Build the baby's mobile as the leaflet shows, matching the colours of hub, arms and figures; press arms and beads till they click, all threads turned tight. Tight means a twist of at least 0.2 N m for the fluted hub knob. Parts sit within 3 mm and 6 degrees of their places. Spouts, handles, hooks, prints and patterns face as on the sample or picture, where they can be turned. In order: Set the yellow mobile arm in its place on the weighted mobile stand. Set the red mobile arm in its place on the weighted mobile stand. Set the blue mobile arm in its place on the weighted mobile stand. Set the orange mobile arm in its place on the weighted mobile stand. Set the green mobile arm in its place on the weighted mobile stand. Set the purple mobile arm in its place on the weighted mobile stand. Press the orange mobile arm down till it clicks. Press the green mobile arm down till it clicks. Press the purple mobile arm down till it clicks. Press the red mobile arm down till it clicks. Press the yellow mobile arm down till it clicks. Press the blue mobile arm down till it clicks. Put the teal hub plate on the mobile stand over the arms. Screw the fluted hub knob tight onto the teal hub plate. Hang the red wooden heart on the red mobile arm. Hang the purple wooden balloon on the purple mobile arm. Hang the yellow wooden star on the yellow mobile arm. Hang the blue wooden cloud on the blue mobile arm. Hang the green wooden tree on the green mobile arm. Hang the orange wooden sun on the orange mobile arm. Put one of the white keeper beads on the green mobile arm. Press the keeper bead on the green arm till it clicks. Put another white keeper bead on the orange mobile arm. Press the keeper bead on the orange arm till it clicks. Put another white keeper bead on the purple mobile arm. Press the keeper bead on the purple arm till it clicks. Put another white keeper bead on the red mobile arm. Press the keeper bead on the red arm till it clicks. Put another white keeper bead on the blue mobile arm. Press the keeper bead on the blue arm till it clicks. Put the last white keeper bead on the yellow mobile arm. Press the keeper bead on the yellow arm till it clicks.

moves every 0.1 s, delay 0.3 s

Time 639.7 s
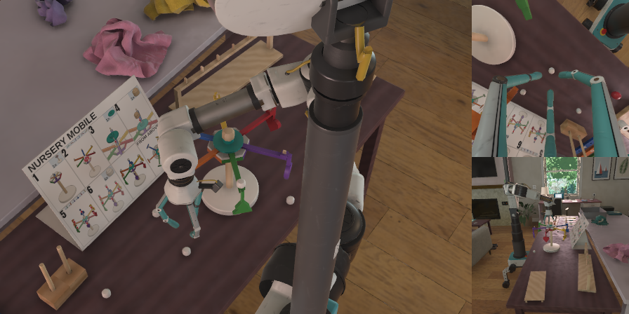C552 R471861476501600500447500415042t500472699i524513699m476514699e548759502

R500515498
hold
hold
R500499499
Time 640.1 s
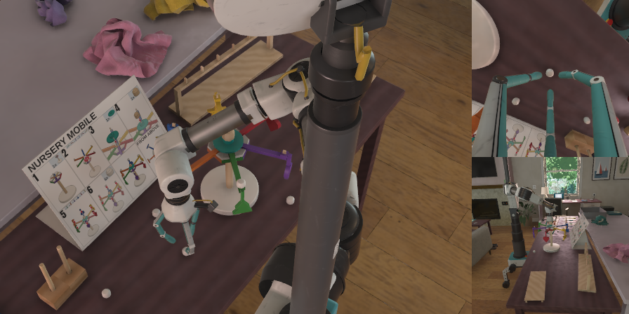C552 R467879475500600500442500419042t500472699i524514700m476514699e541765501

hold
hold
R501504499
R503511499e499501500
R503518499
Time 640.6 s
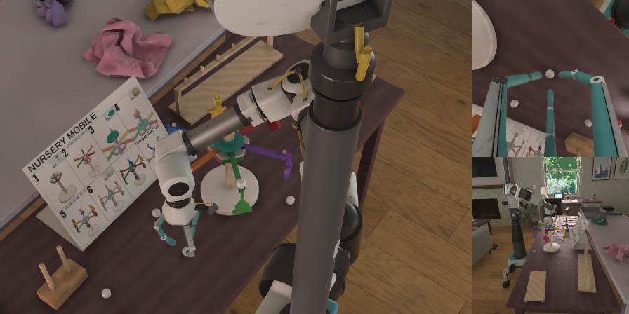C552 R467881475500600500442500419042t500472699i524514700m476514699e541766501

R503521500
R502519499
R502516499
R500509499
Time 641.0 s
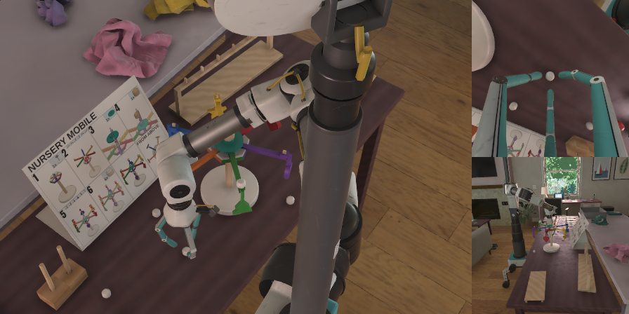C552 R468884475500600500442500419042t500472699i524514700m476514699e540767501

R500504499
hold
Rt500502500i497499500m502499500
Rt500508500i492496500m507496500
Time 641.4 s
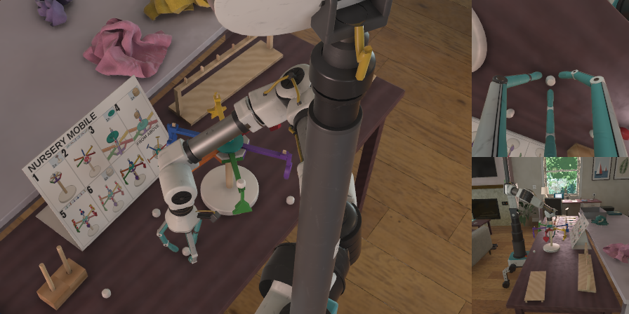C552 R468890475500600500442500419042t500472699i524514700m476514699e538769501

Rt500512500i489494500m510494500
Rt500511500i491494500m510494500
Rt500504499i494496498m505497499
Rt500507497i490494496m510495496
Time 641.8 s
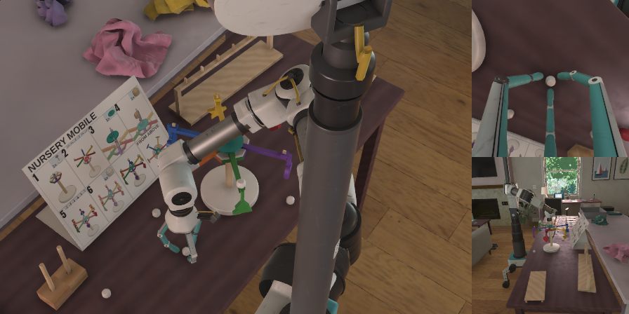C552 R468891475500600500442500419031t500478699i519511700m481511699e538769501

Rt500507497i489494496m510494496
Ri490495497
hold
hold
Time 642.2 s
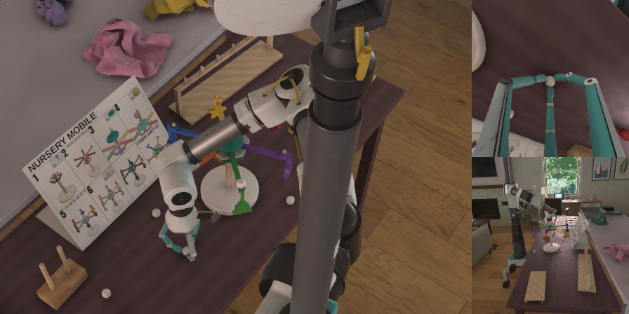C552 R468891475500600500442500419018t500485698i513507699m486508699e538769501

R501491499
R501482499
R502469500
R505458501501499500500
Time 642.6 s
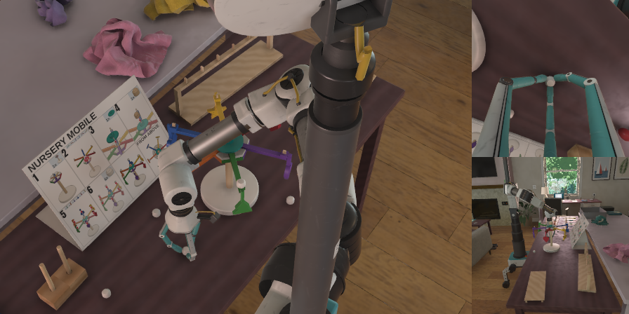C552 R468891475500600500442500419017t500485698i513507699m486507699e538769501

R511448505501497500500
R518442509500496500500
R524439513500494500500e548478498
R527438514500494499500
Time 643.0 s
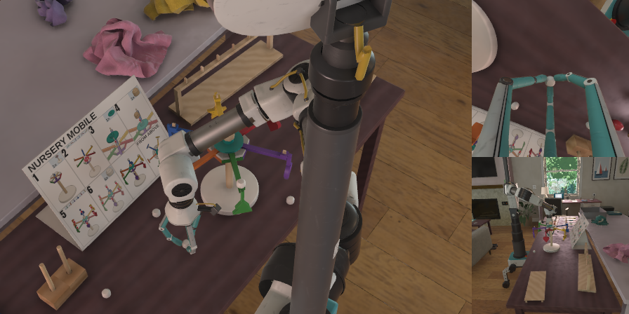C552 R469880475500600500443500418017t500485698i513507699m486507699e542766501

R527438514500493499500
R527438514500494499500
R527438515500494499500
R528438515500494499500
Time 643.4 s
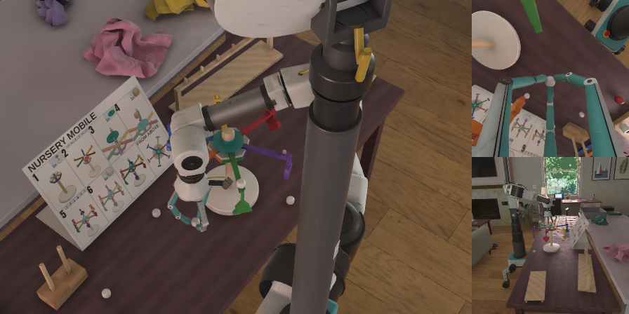C552 R476862479499600501447500415017t500485698i513507699m486507699e557759501

R528438515500493499500
R528438515500493500500
R529439516500493500500
R532443518500493499500
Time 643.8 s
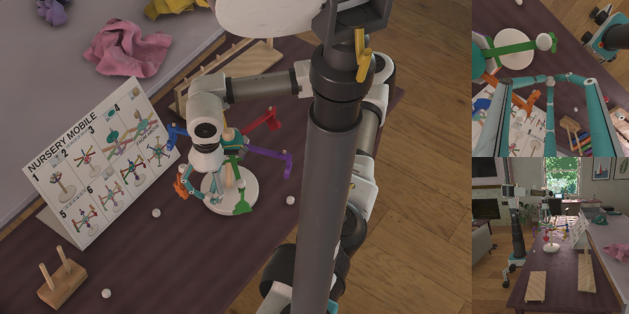C552 R486839485500600500454500411017t500485698i513507699m486507699e572756497

R539451522500493499500
R546462526500493499500
R553477530500493499500
R557490532501493499500
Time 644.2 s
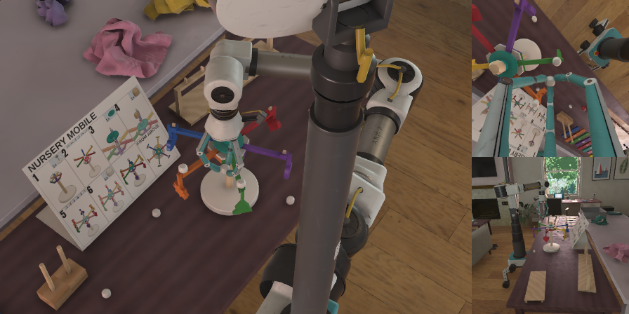C552 R497819492499600500462500407017t500485698i513507699m486507699e584757493

R558502534501493499500e542521470
R556509532501493499500e539520470
R548518527500494500500e531518473
R537524521e525514477
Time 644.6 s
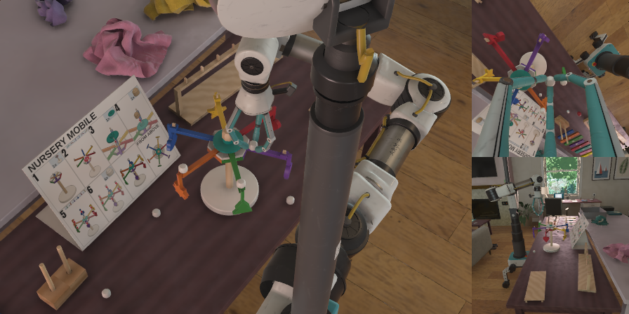C552 R514812502500600500470500405017t500485698i513507699m486507699e597761485

R523524512e516510484
R511520506501499499500
R504512501
R501506499
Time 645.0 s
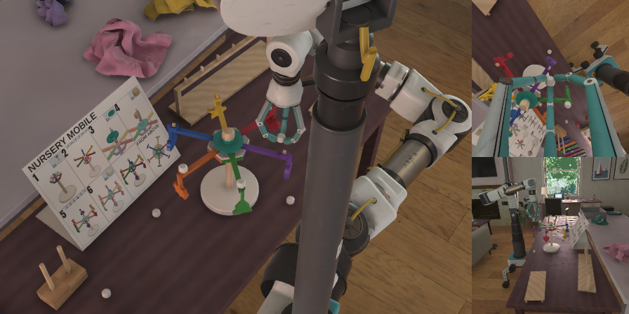C552 R529817511499600499476499403017t500485698i513507699m486507699e608767476

hold
hold
hold
hold
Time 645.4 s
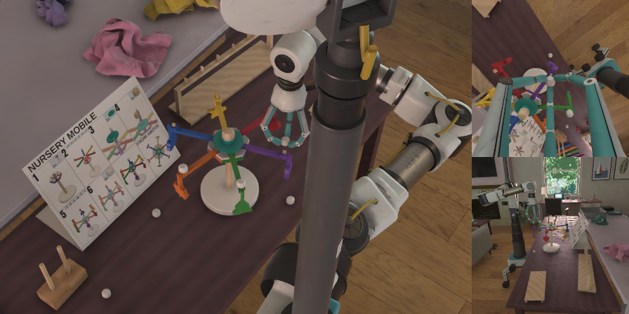C552 R532823512500600500477500403017t500485698i513507699m486507699e610768474

hold
R499498499
Rt500506499i490496497m510496497
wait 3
R500506498
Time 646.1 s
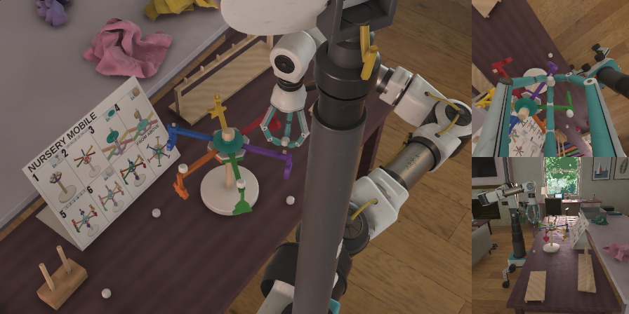C552 R532823512500600500477500403017t500485698i513507699m486507699e610768474

R500514498500500501500
R500519497
R500518498
R500515498
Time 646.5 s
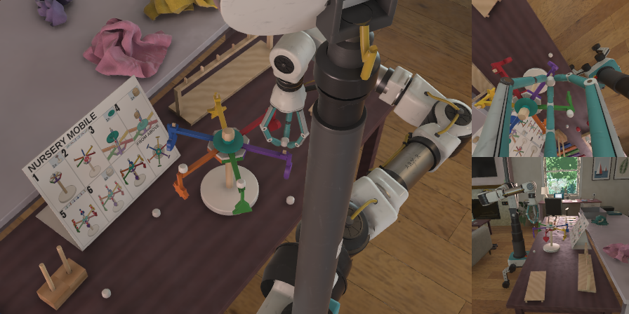C552 R532824512500600500477500403017t500485699i513508699m486508699e610768474

R500512499
hold
R500504499
hold
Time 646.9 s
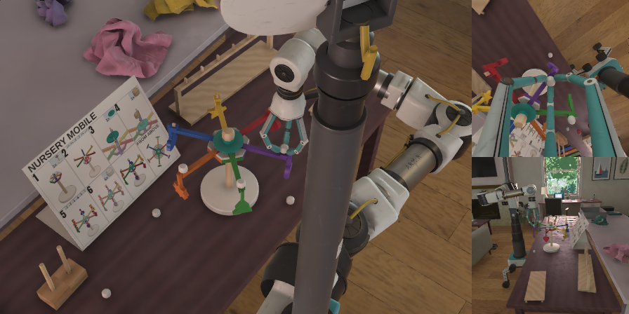C552 R532830512500600500476500403017t500485699i513508699m486508699e611768473

Ri489495496
hold
hold
Rt500503499i494497498m505497498
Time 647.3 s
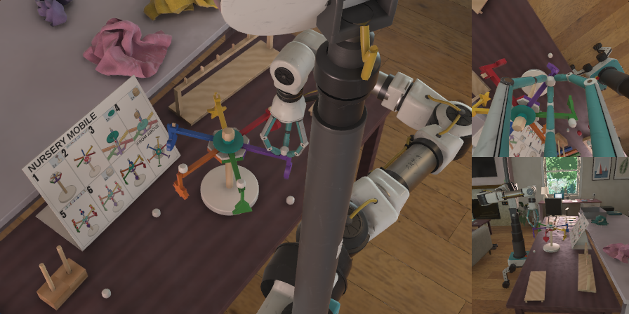C552 R532832512499600500477500403017t500485699i513508699m487508699e611768473

Rt500499500i500500501m500500501
Ri501500500m499501500
Rt500498500i501501500m499501500
Rt500498500i501501499m498501499
Rt500497500i502502500m497501500
Rt500492500i508504500m492504500
Rt500487500i512507500m488507500
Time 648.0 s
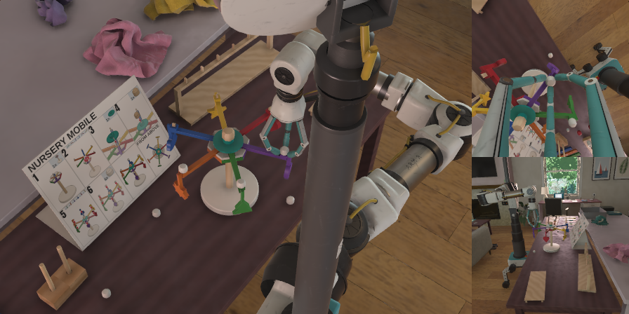C552 R532832512499600500477500403021t500483699i515509700m485509699e611768473

Rt500483501i515508500m485509501
Rt500482501i515509500m485509501
Ri511506500
hold
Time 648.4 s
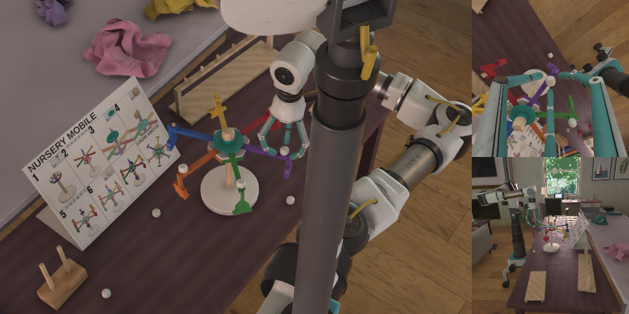C552 R532832512499600500477500403044t500472699i525514700m475514699e611768473

hold
hold
R500502498m499501500
R500509498e500503499
R500520499e501505498
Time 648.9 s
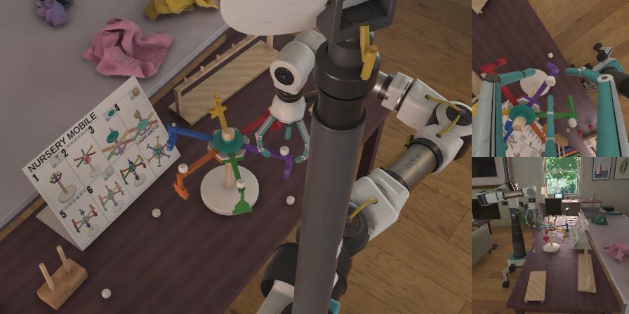C552 R532832512499600500477500403073t500457700i538522700m463521700e611768473

R500531499
R500543499
R500553499
R500556499e497500503
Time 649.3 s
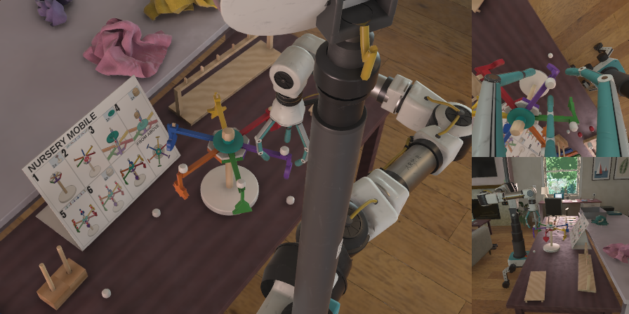C552 R532835512499600500477500403074t500457700i538522700m462522700e611769472

R500554499e496501504
R500546499e496502504
R500536499e496501504
R499528499
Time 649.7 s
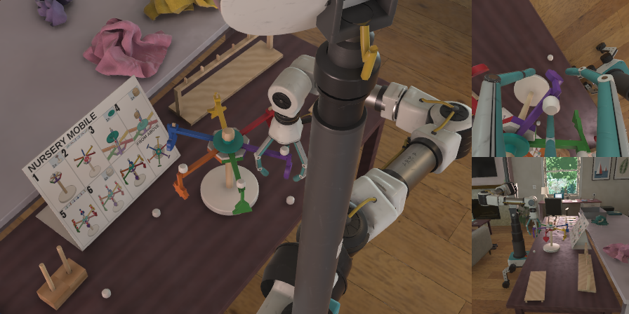C552 R532854512500600500477500403074t500457700i538522700m462522700e611768473

R498522499
R497518500
R497517500
R497517500
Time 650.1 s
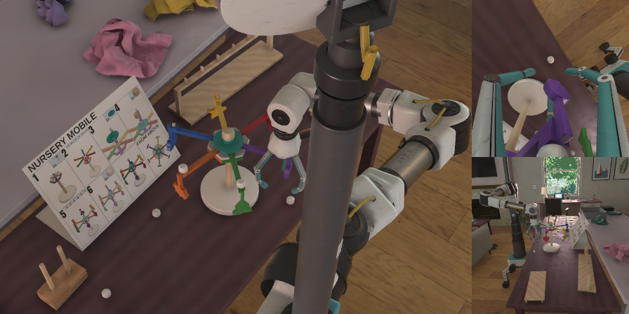C552 R531866513499600500477500403074t500457700i538522700m462522700e609769475

R498517500
hold
hold
R501517500
